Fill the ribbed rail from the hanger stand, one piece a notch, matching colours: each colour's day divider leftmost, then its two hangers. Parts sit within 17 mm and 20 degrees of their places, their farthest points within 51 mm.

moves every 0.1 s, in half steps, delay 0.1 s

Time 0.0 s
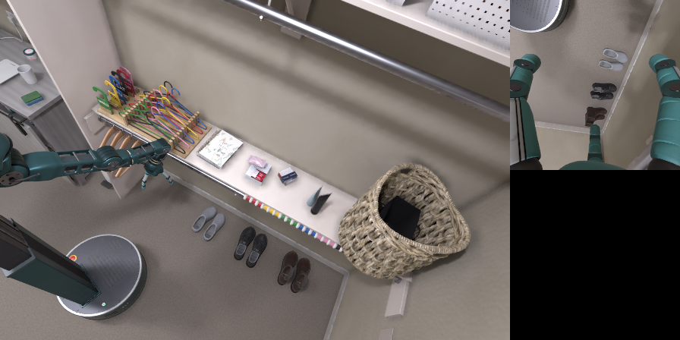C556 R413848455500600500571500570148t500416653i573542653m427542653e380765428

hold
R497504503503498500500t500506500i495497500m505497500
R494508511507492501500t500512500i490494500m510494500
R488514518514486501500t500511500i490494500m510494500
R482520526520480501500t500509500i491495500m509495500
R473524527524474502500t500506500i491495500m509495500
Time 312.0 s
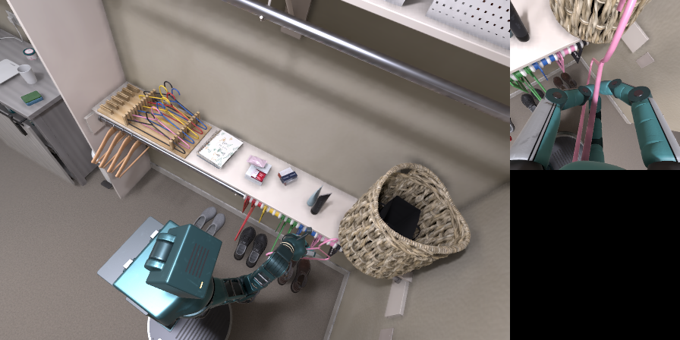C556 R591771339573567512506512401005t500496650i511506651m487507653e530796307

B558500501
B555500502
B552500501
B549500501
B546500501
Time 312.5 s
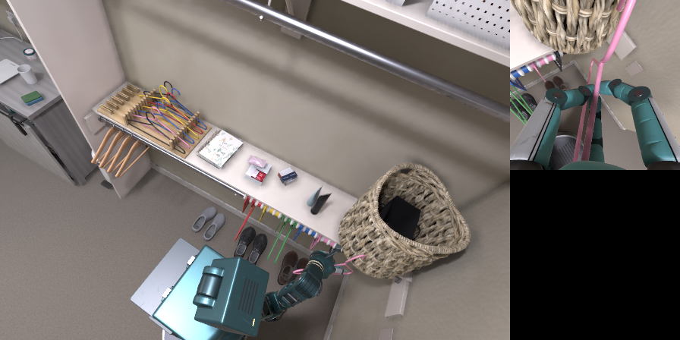C556 R618771323573567513506512401005t500496650i511506651m487507653e555796291

B542500501
B538500501
B534500501
B531500501
B527500501
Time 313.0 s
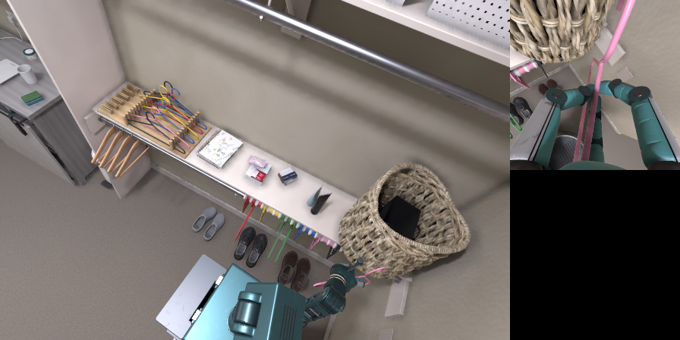C556 R636771312573567513507512401005t500496650i511506651m487507653e573796280

B523500501
B518500501
B514500500
B510500500
B506500500
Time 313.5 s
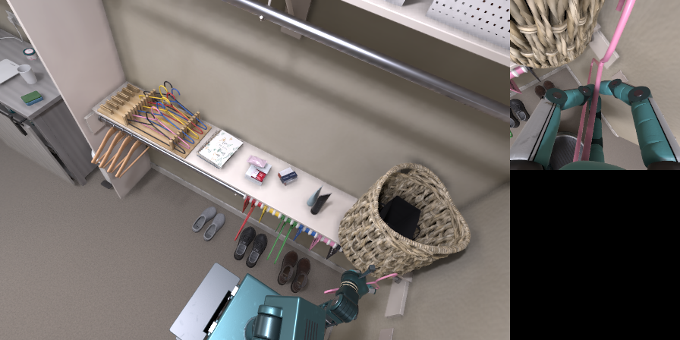C556 R644771307573567513507512401005t500496650i511506651m487507653e582796275

hold
hold
hold
R499502502
R500510500e500510500
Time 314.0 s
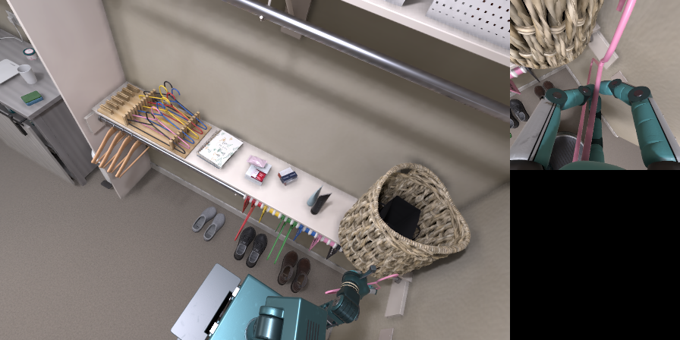C556 R645771307573567513507512401005t500496650i511506651m487507653e583796274

R501520498e502520501
R500528497e503530500
R500534500e503536500
R500544500e498544499
R500552500e493550497
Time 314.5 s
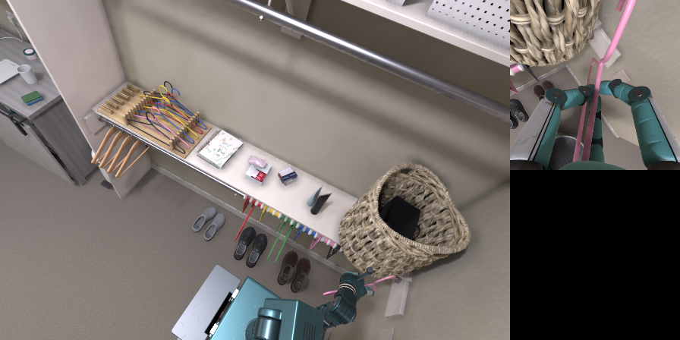C556 R645778307573567513507512401005t500496650i511506651m487507653e583802274

R500554500e491550495
R500546500e496546499
R500542500e500542500
R498540499e500542500
R498540499e502542501
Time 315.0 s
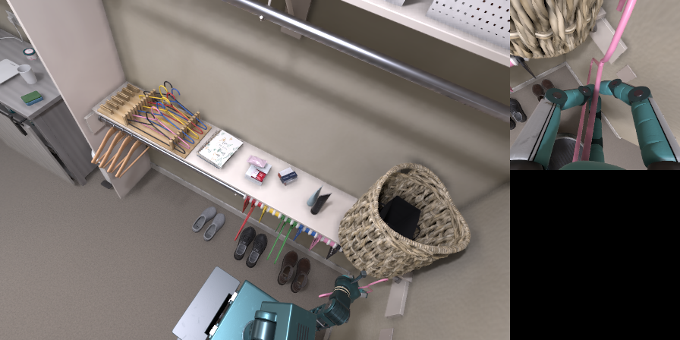C556 R645789307573567513507512401005t500496650i511506651m487507653e582814273

R500542500e502542501
R500544500e500544500
R500544500e500544500
R500542500e500544500
R500540500e502542501
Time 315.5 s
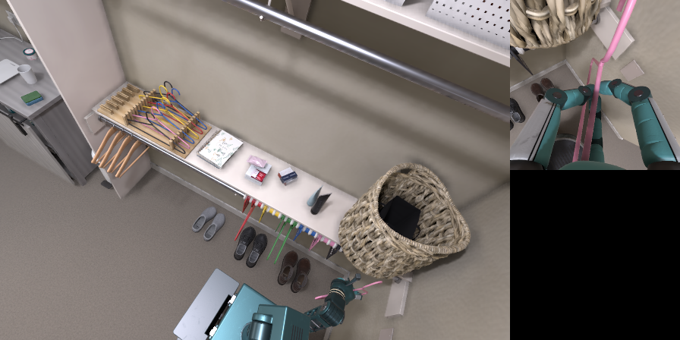C556 R645802307573567513507512401005t500496650i511506651m487507653e582826273

R500540500e502542501
R498542499e500542500
R498542499e500542500
R500544500e500544500
R500544500e500544500
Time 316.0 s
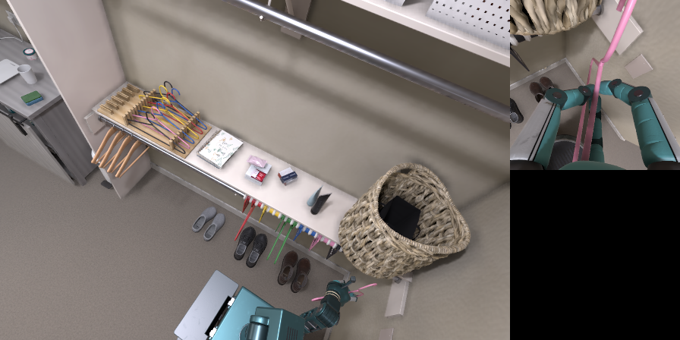C556 R645813307573567513507511401005t500496650i511506651m487507653e582837273

R500544500e500544500
R500542500e500542500
R500540500e502542501
R499542502e502542501
R499542502e502542501
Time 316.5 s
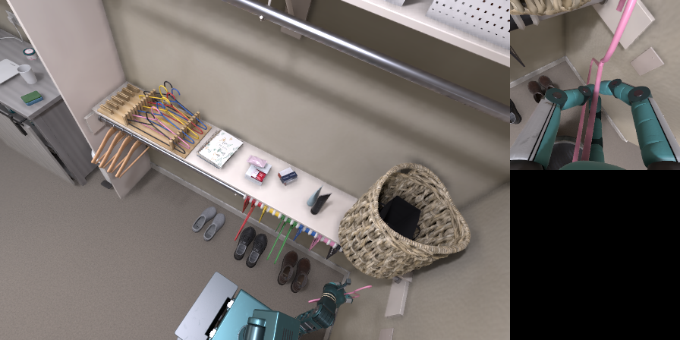C556 R645824307573567513507512401005t500496650i511506651m487507653e582848273

R498542499e502542501
R498542499e500544500
R500542500e502542501
R500536500e507538503
R500526500e512532504
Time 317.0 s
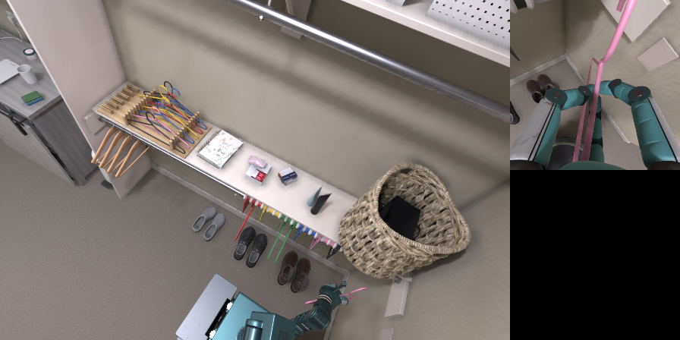C556 R645835307573567513507511401005t500496650i511506651m487507653e582859273

R500516500e507520503
R500508500
hold
hold
hold
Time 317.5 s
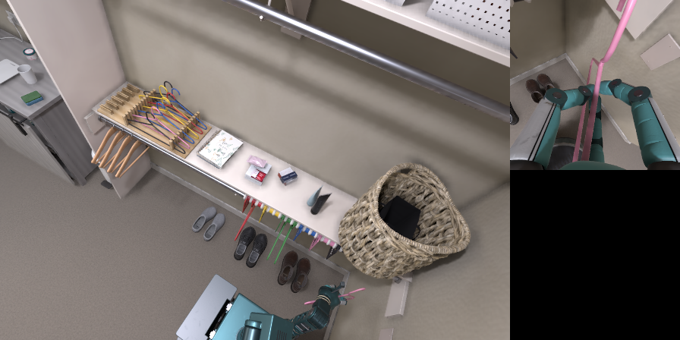C556 R645838307573567513507512401005t500496650i511506651m487507653e584864274

R500504500501494498500
R496508502504486495500
R492514501508478493500
R485516503510472490500
R478518502514468488500
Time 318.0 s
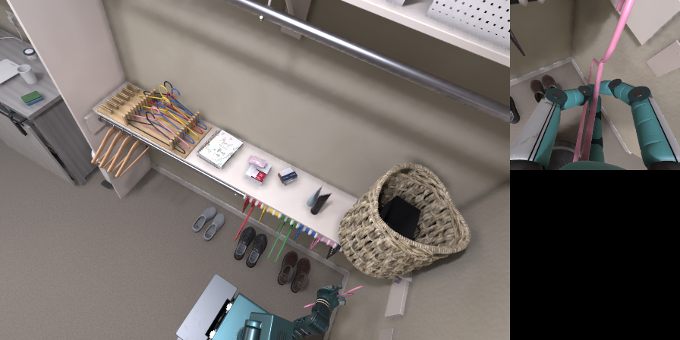C556 R644840308573564524519515403005t500496650i511506651m487507653e581866270

R470518502516466487500
R463516501517466485500
R456514501517466485500
R450514498517466485500
R446512497517468485500
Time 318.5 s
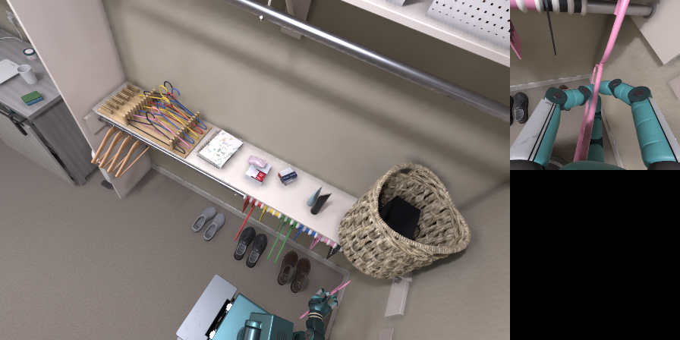C556 R634844309569550553548523416005t500496650i511506651m487507653e568873260

R440512498518468484500
R436510500520468485500
R434510499520468485500
R433508497521470483500
R434508496519470482500
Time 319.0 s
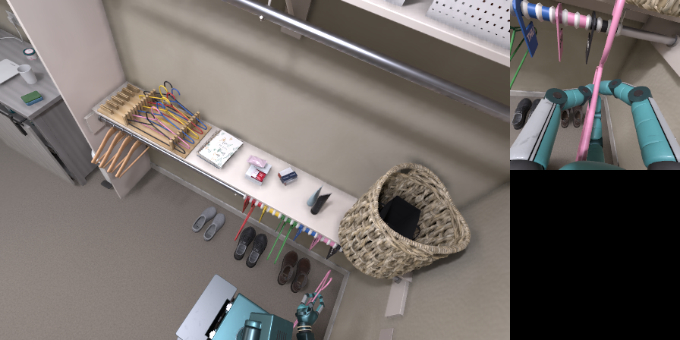C556 R618846309556530577573527437004t500496650i511506651m487507653e551878255

R440506498518474484500
R454504499514480488500
R470502499511486493500
R484502497
hold
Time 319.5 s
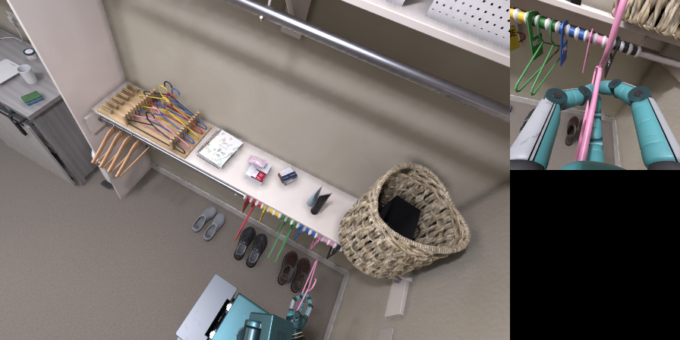C556 R605846309543513589586526455004t500496650i511506651m487507653e540879255

R500500500
hold
hold
hold
R506512512504498498500
R516528525507498498500
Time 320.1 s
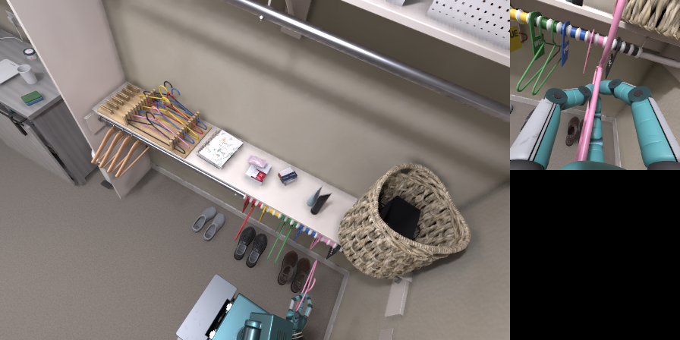C556 R605846309543513589586526455004t500496650i511506651m487507653e540879255

R525544543513496497500
R531552553515496497500
R537552563514496496500
R539546570510498498500
R541534574504498498500
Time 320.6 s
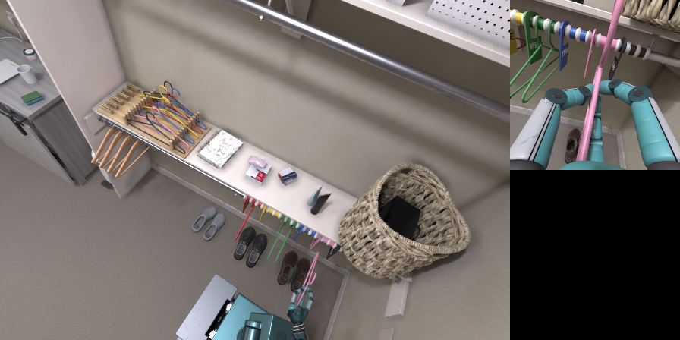C556 R610856318540504591587528460004t500496650i511506651m487507653e541879256

R543524578
R544518579
R544516579
R544514576
R545512575500500497500
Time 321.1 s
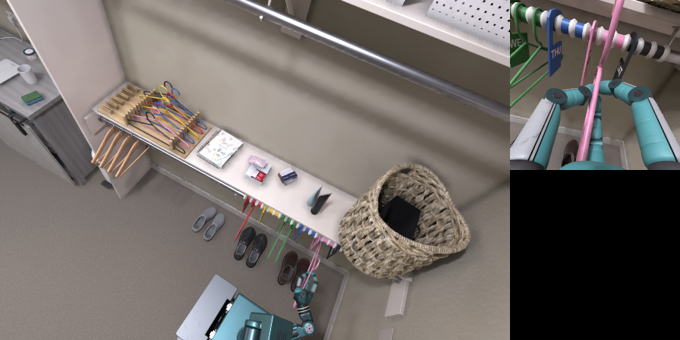C556 R621863338539500592588528463004t500496650i511506651m487507653e553877260

R545510572498500496500
R544508569498500496500
R542504562497502495500
R539500557
R535498552495500496500
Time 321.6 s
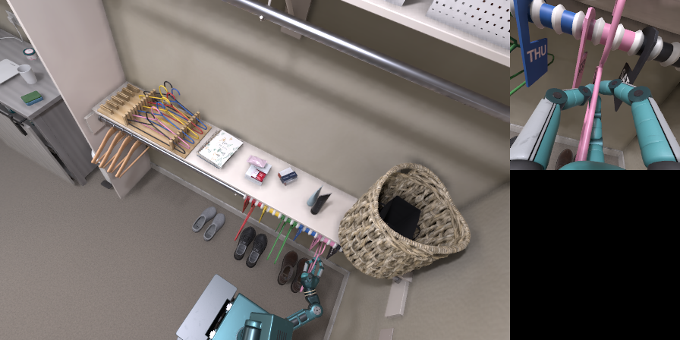C556 R633867359539500592589525462004t500496650i511506651m487507653e567872270

R532498546497500497500
R527506540498500496500
R522516533
R515522523
R509524515
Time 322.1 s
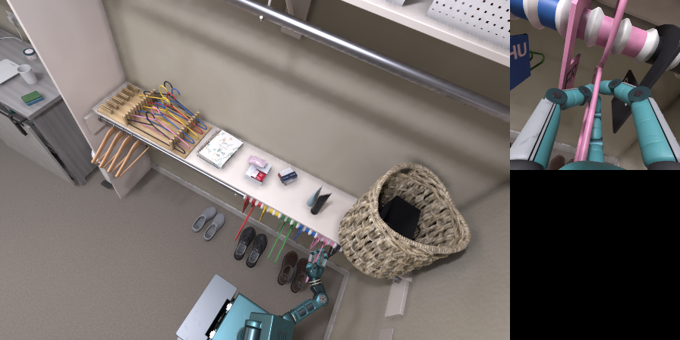C556 R641868370539501592590521462004t500496650i511506651m487507653e577866278

R505524507
R502520501
R501512498
hold
hold
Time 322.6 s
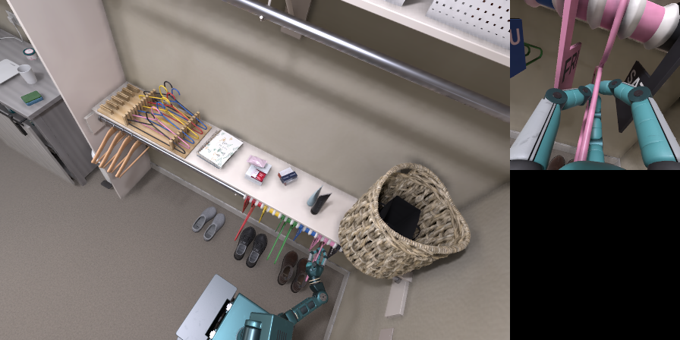C556 R643873372539501592590521461004t500496650i511506651m487507653e580864280

hold
Rt500494500i504502500m496502500
hold
Rm496502500
Rt500493500i504502499m496502499
Rt500491501i504502499m496502499
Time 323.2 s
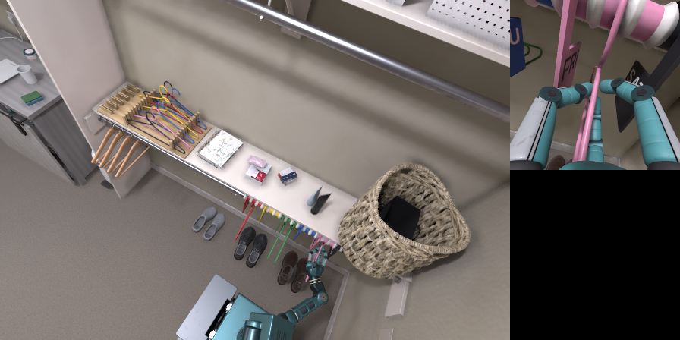C556 R643873372539501592590521461012t500491650i514508651m485509653e580864280

Rt500491502i505503500m495503499
Ri507504502m494503501
Ri506504502
hold
hold
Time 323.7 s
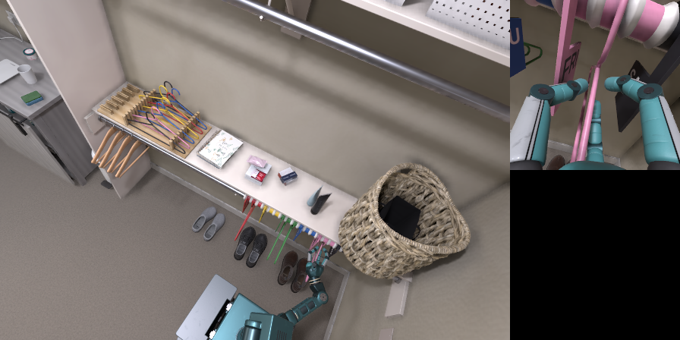C556 R643873372539501592590521461029t500481652i521512652m478513652e580864280

R494498485
R485496467
R478492451
R471486441
R463476424
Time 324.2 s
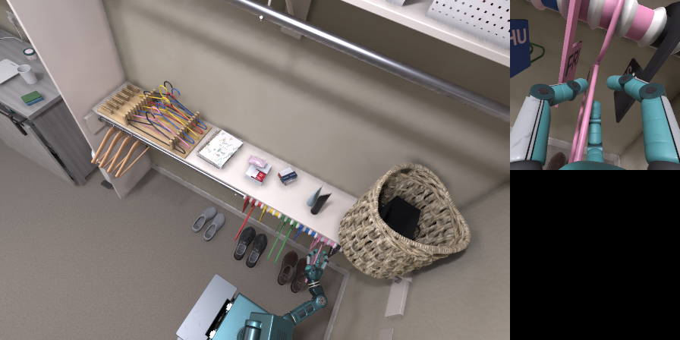C556 R640873366539501592590521461032t500480652i523514652m477513653e576868276

R455468415499500502500
R458464425493504505500
R464466443488506511500
R470468463481510518500
R478472477477514522500
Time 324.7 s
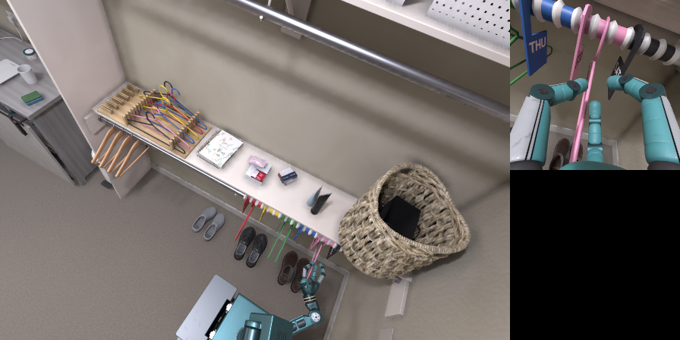C556 R630865348542507591588523458033t500480652i523514652m477513653e561875264

R477472484476516524500
R474472484474516526500
R471472485476518527500
R470474486479520526500
R468476489480522528500
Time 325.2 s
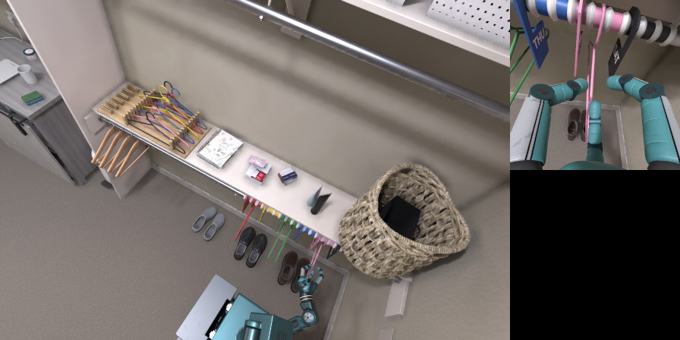C556 R625859343548533581577528443033t500480652i523514652m477513653e557876263

R465476495482522526500
R469480503483522525500
R477482510486522524500
R483486512491518518500
R490488510496512512500
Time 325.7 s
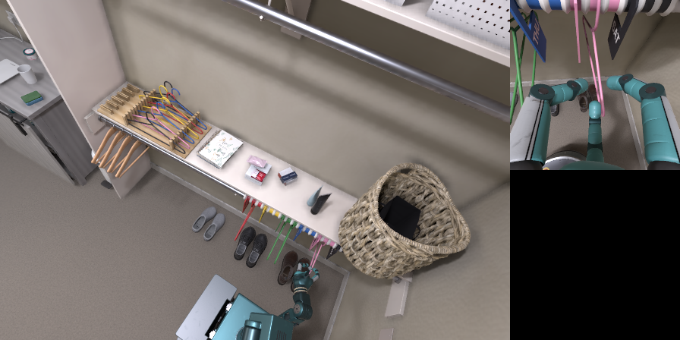C556 R617854341552557563557532424033t500480652i523514652m477513653e559875269

R493494505499506507500
hold
hold
hold
hold
R500492500e502492501
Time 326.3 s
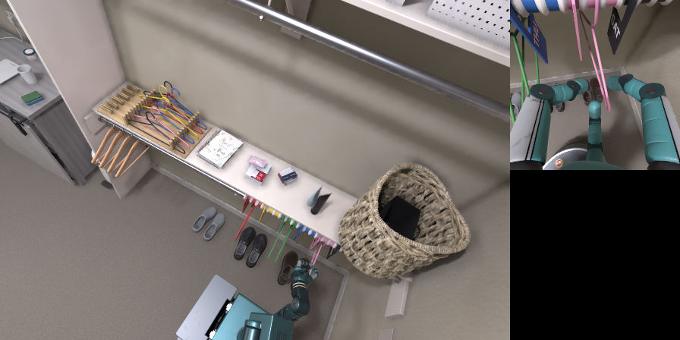C556 R615852342552563558548534419033t500480652i523514652m477513653e560874271

R500482500e502482501
R500472500e500472500
R500466500e500464500
R500456500e503458503
R500448500e508454506
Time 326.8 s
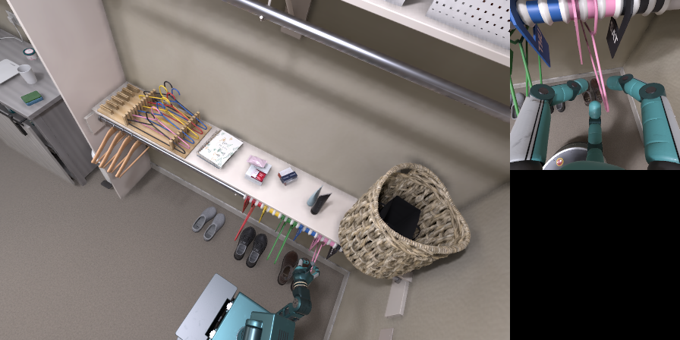C556 R615846343552563558548534419033t500480652i523514652m477513653e561869272

R500450500e506454505
R500456500e502456501
R500456500e502456501
R500456500e502456501
R500458500e500458500
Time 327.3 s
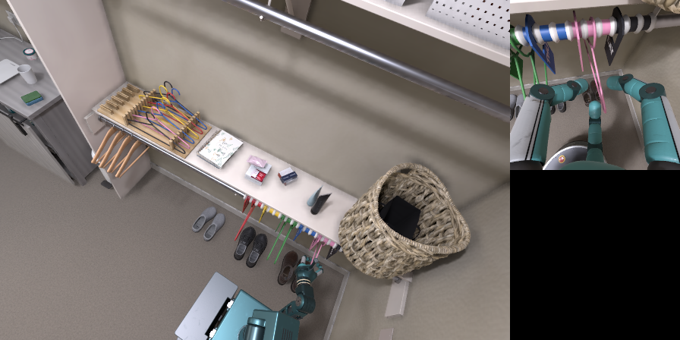C556 R615833343552563558548534419033t500480652i523514652m477513653e562858272

R500462500e497460497
R500458500e498458499
R500456500e502456501
R500456500e502456501
R500458500e500458500
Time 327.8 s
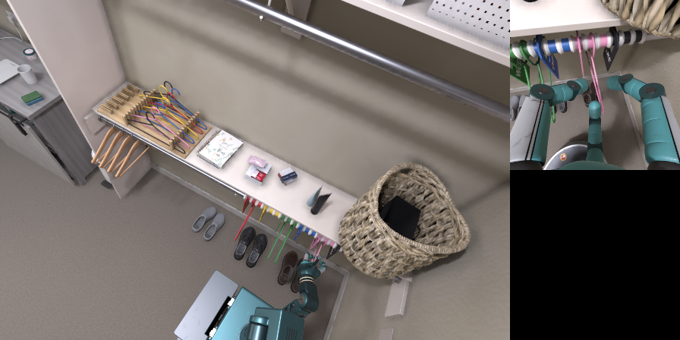C556 R615822343552563558548534419033t500480652i523514652m477513653e562847273

R500460500e498458499
R498458499e500458500
R498462499e498460499
R500462500e498460499
R500460500e500458500
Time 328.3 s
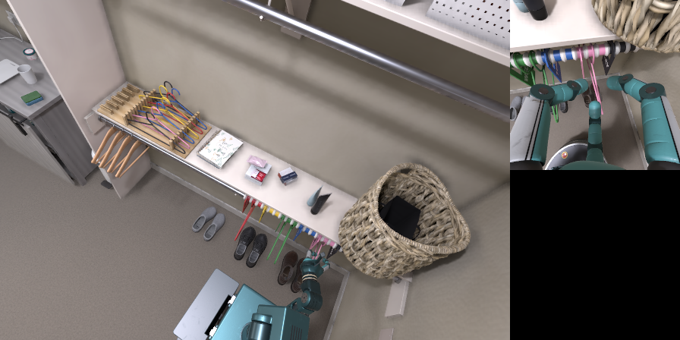C556 R615813342552563558548534419033t500480652i523514652m477513653e562836272

R500458500e500458500
R500458500e500458500
R500458500e500458500
R500458500e500458500
R500458500e500456500
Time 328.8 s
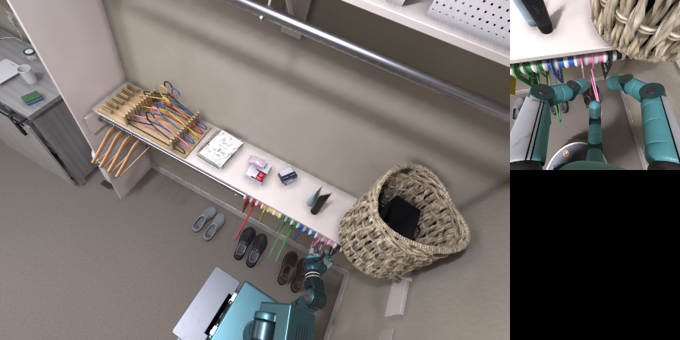C556 R615801343552563558548534419033t500480652i523514652m477513653e562825272

R500458500e500456500
R500458500e500458500
R500458500e500458500
R501458498e500458500
R501464498e495460496
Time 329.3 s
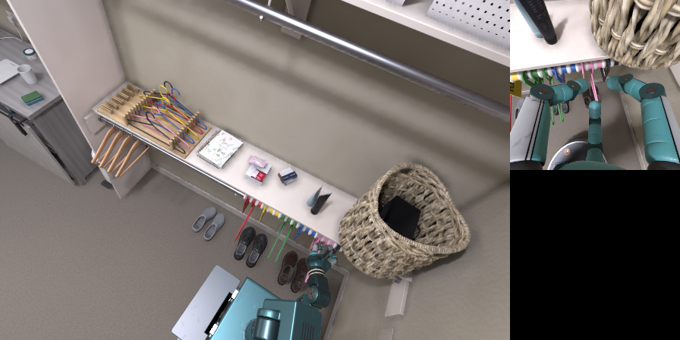C556 R615791343552563558548534419033t500480652i523514652m477513653e562814272

R500474500e491464492
R500482500e493476497
Re498490499
hold
hold
R500498500
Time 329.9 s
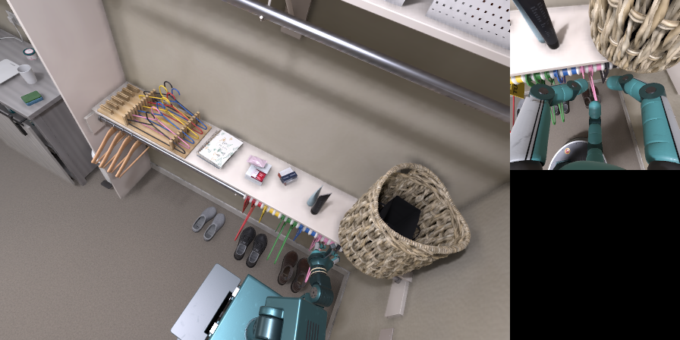C556 R615785342552563558548534419033t500480652i523514652m477513653e561807271

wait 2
B499500500
B495500500
B491500500
B486500500
B482500499
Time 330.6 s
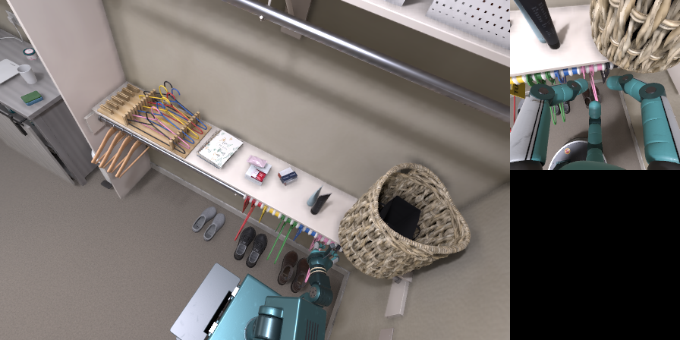C556 R614785343552563558548534419033t500480652i523514652m477513653e559807272

B478500499
B475500498
B471500498
B467500498
B463500498
